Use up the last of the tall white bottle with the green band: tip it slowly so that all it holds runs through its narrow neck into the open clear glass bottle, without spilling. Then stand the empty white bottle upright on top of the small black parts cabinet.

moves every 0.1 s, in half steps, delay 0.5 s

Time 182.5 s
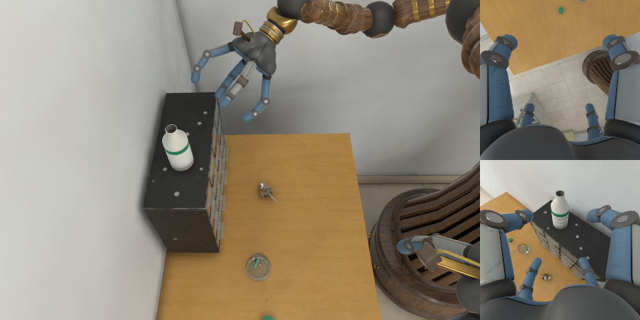C556 R478671415435553445483560578139t500420679i579500679m500579679r421500679e597686507 L566642278487599505459490591195t500610679i610500679m500390679r390500679e589590376

hold
hold
hold
hold
hold
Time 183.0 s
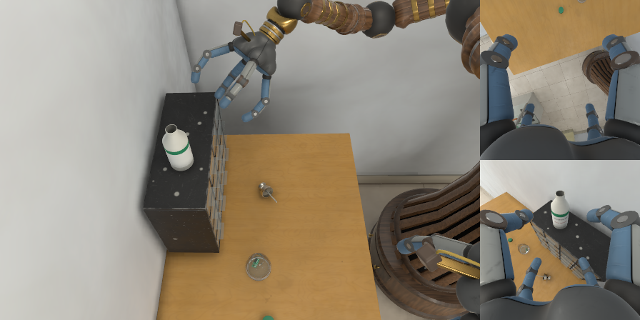C556 R478671415435553445483560578139t500420679i579500679m500579679r421500679e597686507 L566642278487599505459490591195t500610679i610500679m500390679r390500679e589590376

done
